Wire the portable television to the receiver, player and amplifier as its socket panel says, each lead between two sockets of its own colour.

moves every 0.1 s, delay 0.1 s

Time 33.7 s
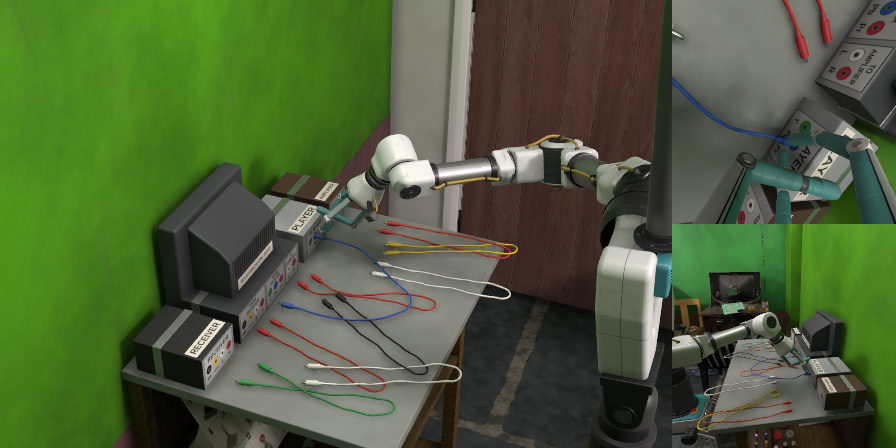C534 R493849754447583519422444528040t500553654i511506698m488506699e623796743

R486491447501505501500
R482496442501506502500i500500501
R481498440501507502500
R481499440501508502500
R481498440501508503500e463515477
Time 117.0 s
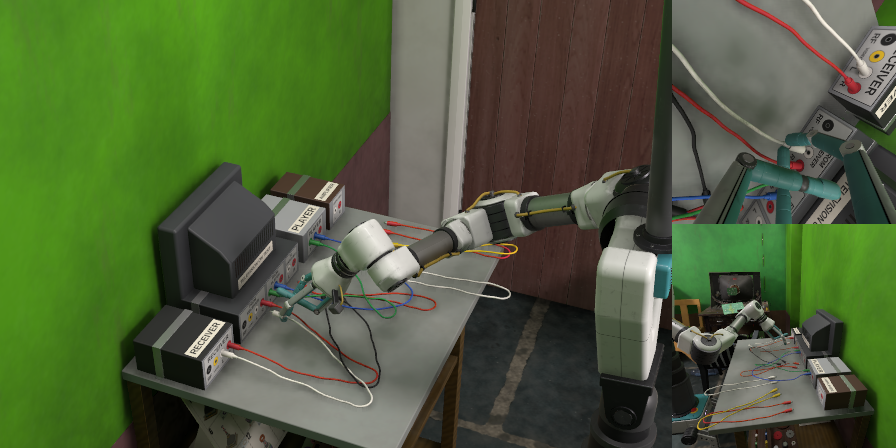C534 R472850678443580522426439528034t500553654i508504700m492504700e586813714

R493506508
R497502503500501501500
hold
hold
hold
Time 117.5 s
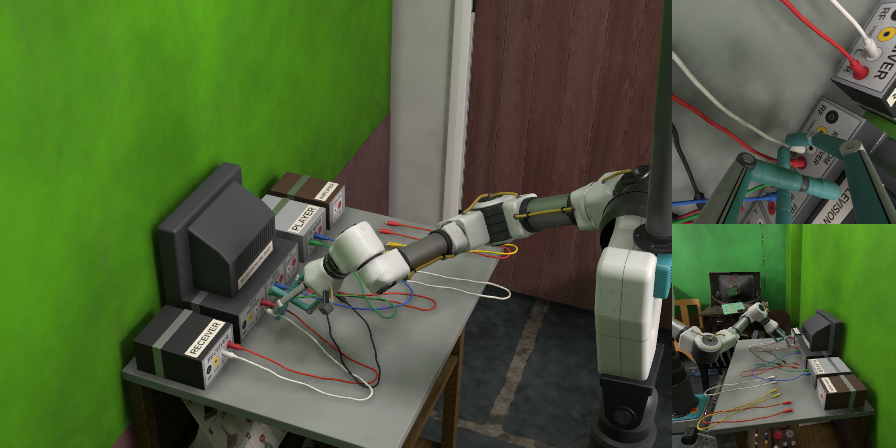C534 R469853683444579525427439532034t500553654i508504700m492504700e585813713

R497500500500499499500
R494501502500499498500
R491502503499499497500
R491502503499499497500
R492501502
R494500502
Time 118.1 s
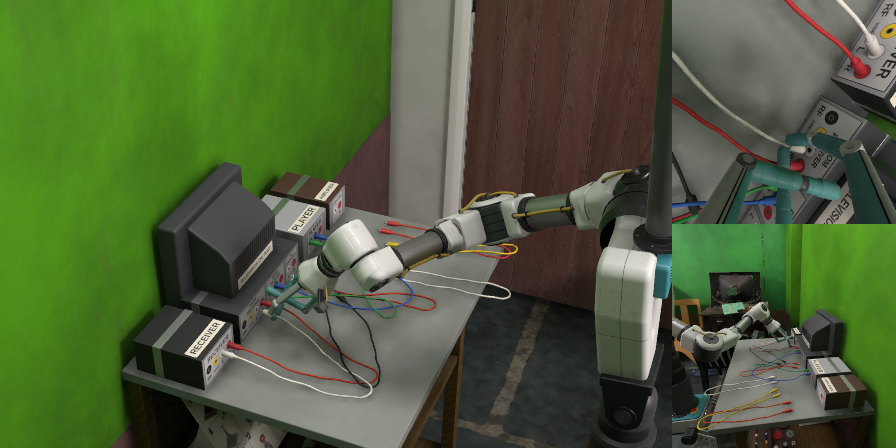C534 R466854684446581523425441532034t500553654i508504700m492504700e583812712

R495498502
R496498501
hold
hold
R499498500
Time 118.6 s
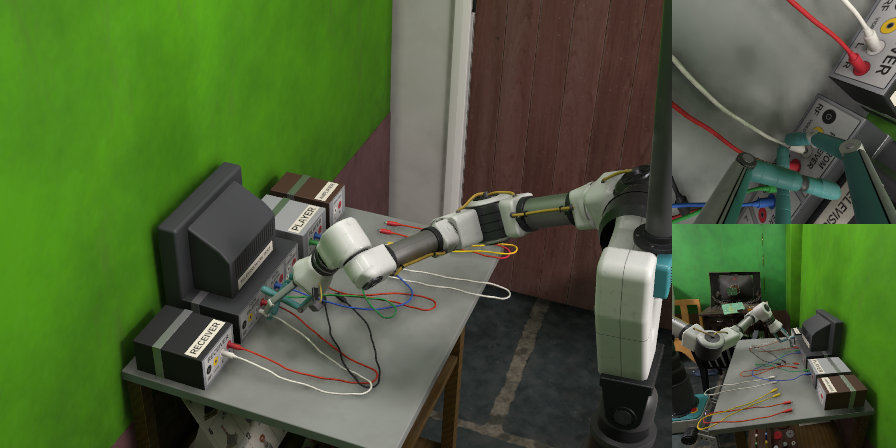C534 R464854685447582523425442532034t500553654i508503700m492503700e582811711

hold
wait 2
R498496500
R495494501
hold
R497496501i488502497m511502497
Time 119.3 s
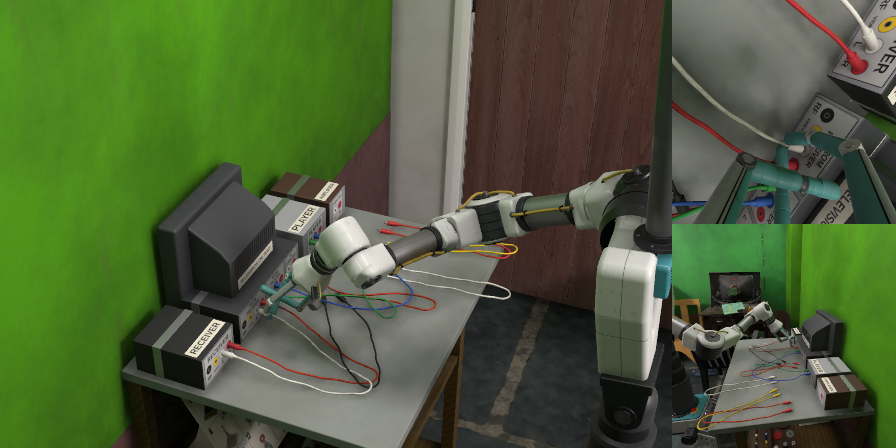C534 R464853685447582523425442532033t500553654i508501699m492501699e581811711

Ri489503497
hold
hold
hold
hold
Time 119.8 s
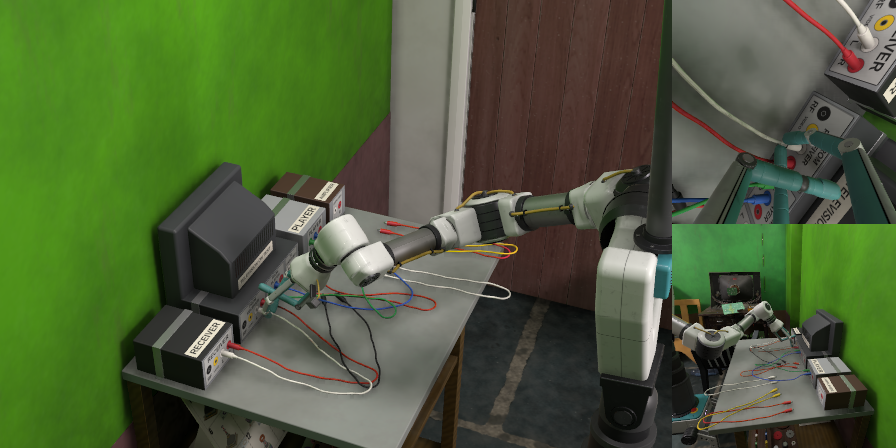C534 R463853685447582523425442532033t500553654i508500699m492500699e581810711

hold
hold
Ri490500496m509501496
Ri485500494m514502495
Ri480501493m518503494
Rm521502493
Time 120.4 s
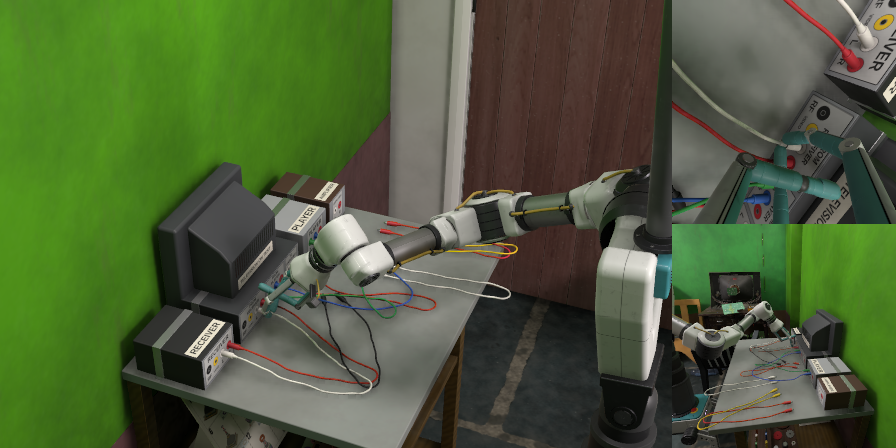C534 R463852686447582523425442532033t500553654i508500698m492499698e581810711

Ri480502493
Rm517501495
hold
hold
hold
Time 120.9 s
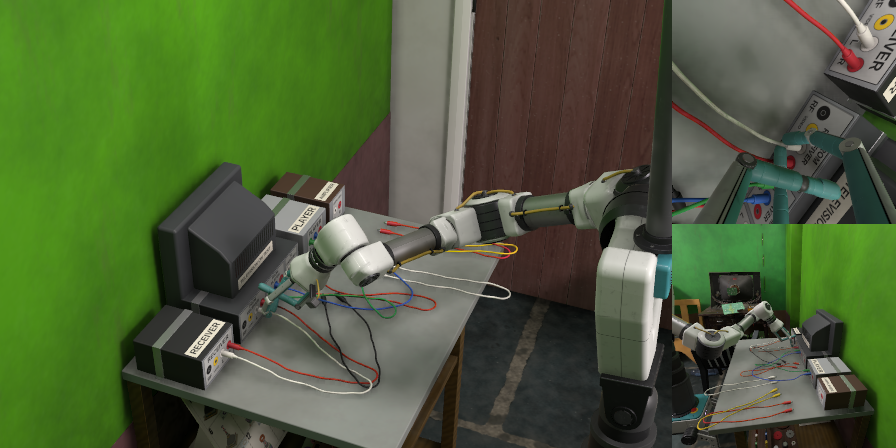C534 R463853686447582523425442532033t500553654i507500698m492499698e581810711

hold
hold
hold
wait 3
R494499502
R489498504e494493499
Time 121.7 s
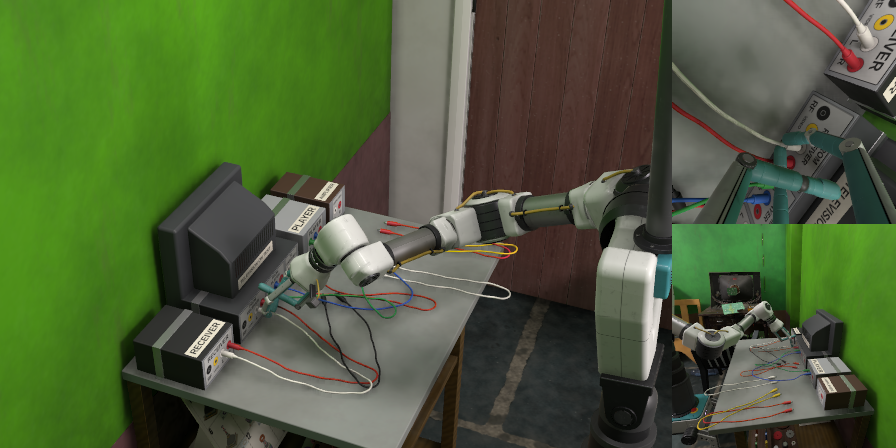C534 R463853686447582523425442532033t500553654i507500698m492499698e581810711

R484497507
R483496508i481505494m516505496
R486496508i482508496m514510498
Ri483510497m513513499
R498498502
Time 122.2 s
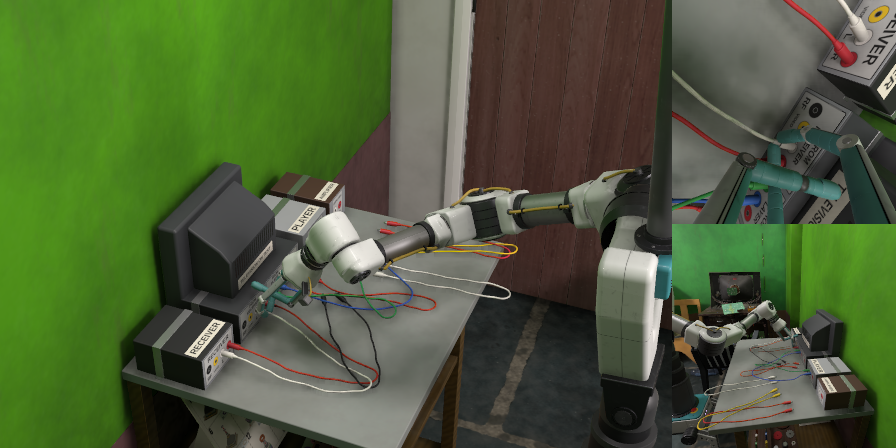C534 R459852687448582523424443532038t500553654i507493695m492491696e578808710

R504500499
R508501497
R509501497
R506500498
hold
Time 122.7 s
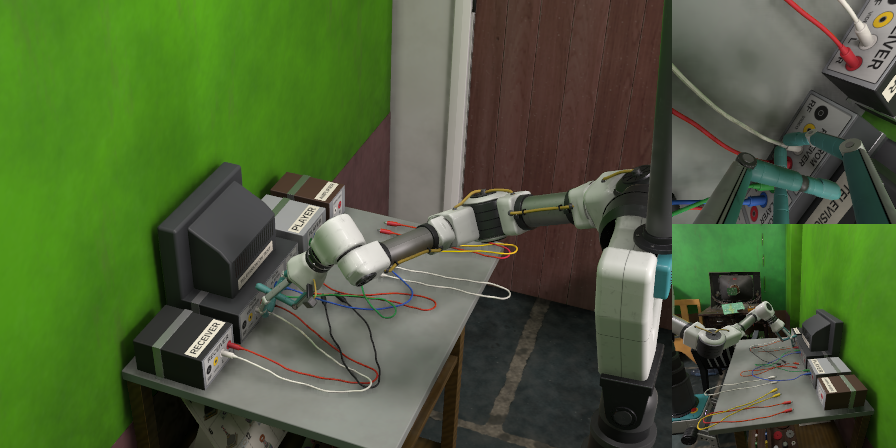C534 R462853686447582523425442532033t500553654i507502698m492501699e580809710

hold
R501498499i483501494m514503496
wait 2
Ri507504500m493504500
Ri510506500m490506500
Ri513507500m487507500
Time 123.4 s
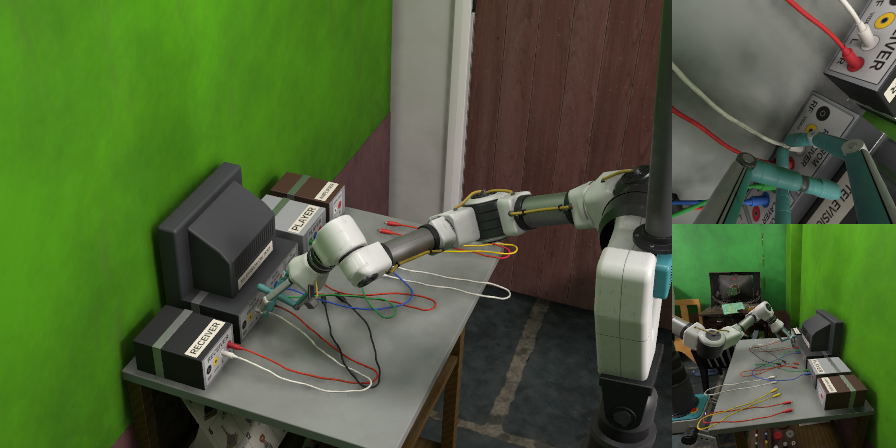C534 R462853686447582523425442532036t500553654i509505698m490504699e580810711

Ri507504500m494503500
Ri498499500m503499500
Ri493496501m510495501
Rm510495501
Rm504498500
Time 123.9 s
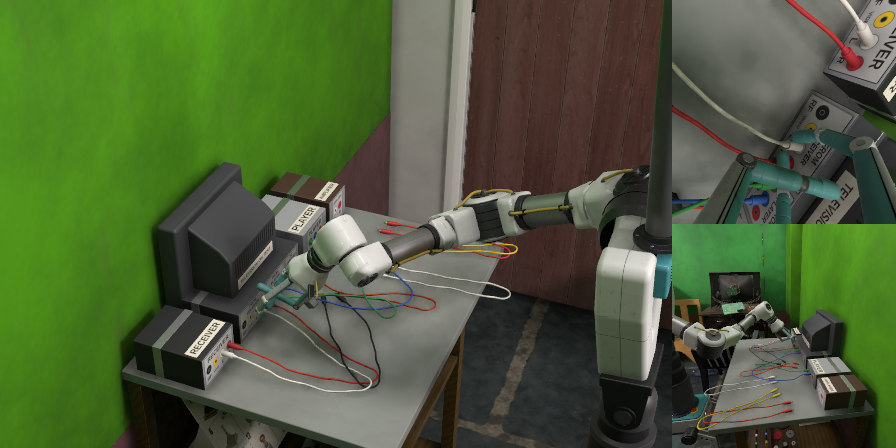C534 R462853686447581523425442532045t500553654i515508699m486507699e580810711

Rm499501500
Ri499500500m497503499
hold
Rm499501500
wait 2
R503492498m501499500
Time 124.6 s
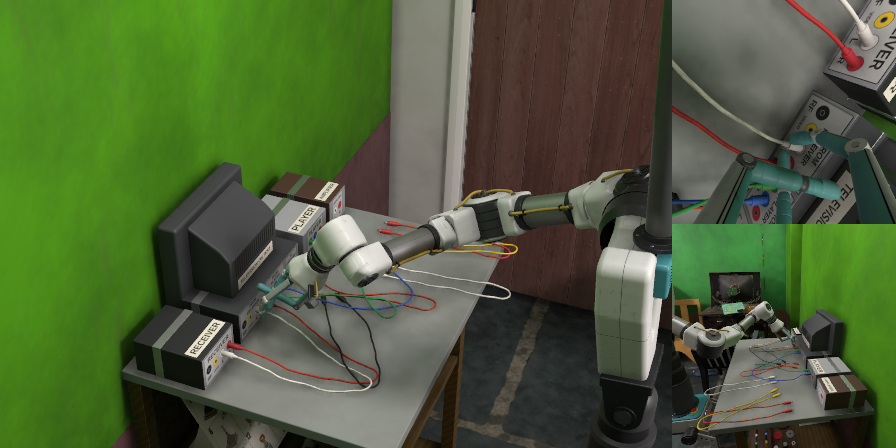C534 R462853686447581523425442532041t500553654i511507699m488507699e580810711

R508486497500501500500
R517483498500506500500
R525485499501512500500
R528491499501518501500
R526496500501522501500e499507492
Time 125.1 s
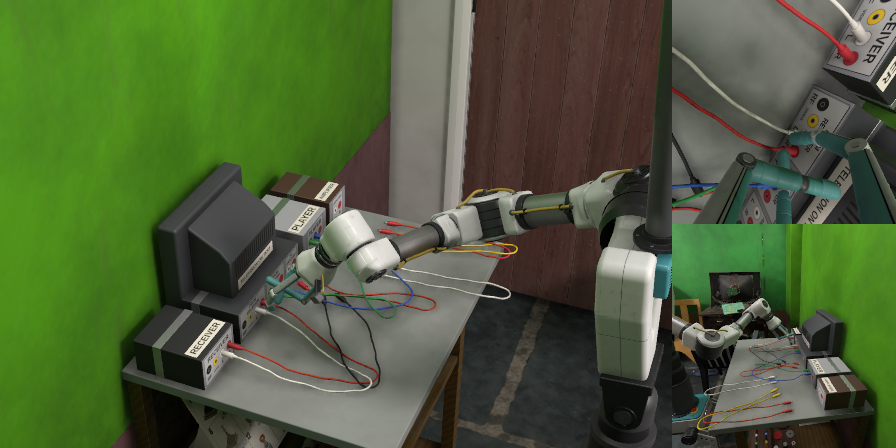C534 R468848686449581527428442538040t500553654i511507699m489506699e581810712

R523500499501523501500
R520501500501524501500
R519502500502524501500
R519502500502524500500
R519502500501523500500
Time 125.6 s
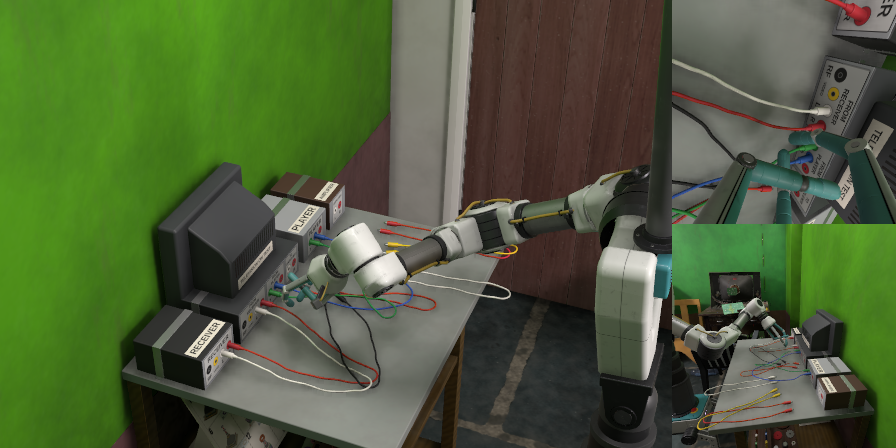C534 R478849687460580544446440559040t500553654i511507699m489506699e580814706

R519501501501523501500
R520502501501523501500e492501488
R521502501501523501500e488477507
R522502503501519500500e488464520
R521501505501515500500e491461525
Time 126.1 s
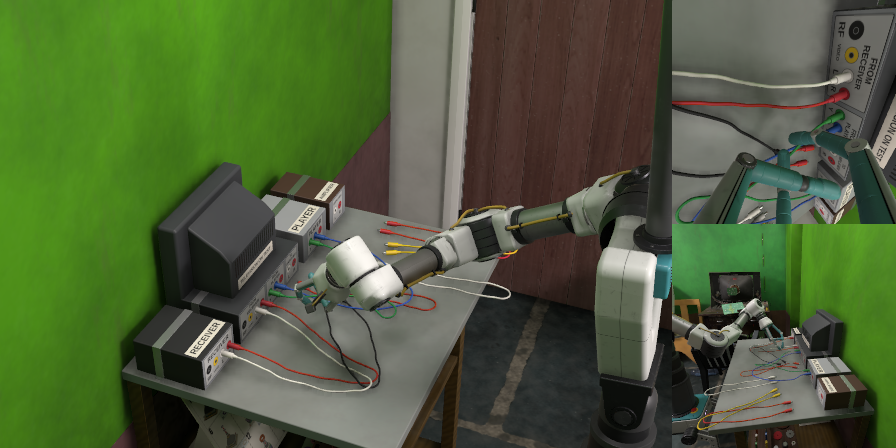C534 R487850689476579556469439573040t500553654i511507699m489506699e576815701

R516502504e496474517
Re498486509
hold
hold
hold
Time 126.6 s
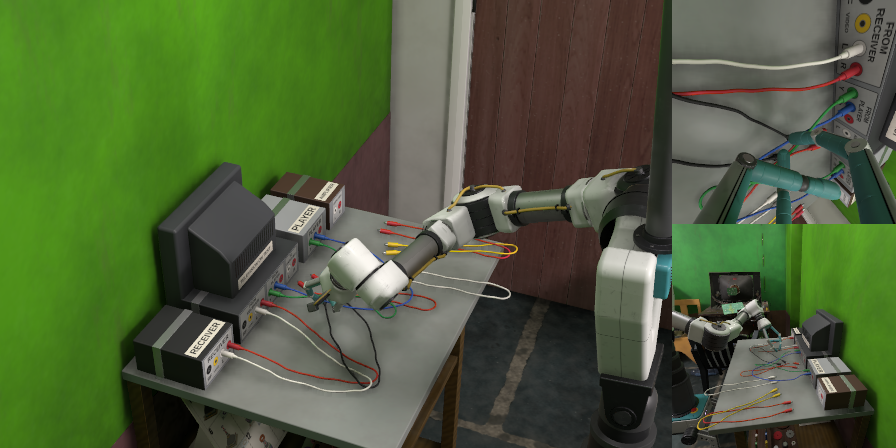C534 R492851690482579559476439575040t500553654i511507699m489506699e574804707

hold
Ri492495498m508496498
hold
Ri493496499m507496499
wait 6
R501505500500501500500
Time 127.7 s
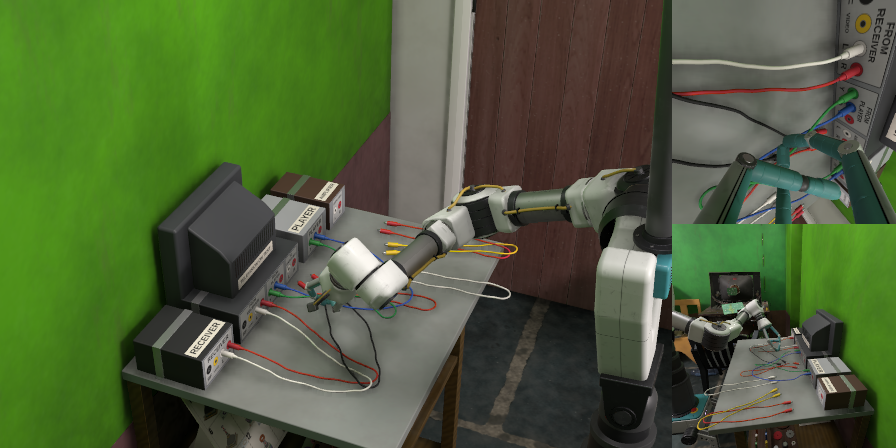C534 R492851690482579558476439575030t500553654i505502699m495502699e574804707

R502512500
R503522501501502500500
R503527501
R502525500
R501519499
